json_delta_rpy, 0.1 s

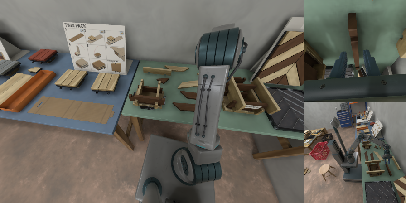R 623 -170 873, 7 -54 -84, 99 13 1, 32. Base. Camera -7 168 1320, 54 14 -83, 25 -97 0

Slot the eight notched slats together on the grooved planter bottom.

{"arm": {"position": {"x": 0.5, "y": -7.2, "z": -9.2}}}
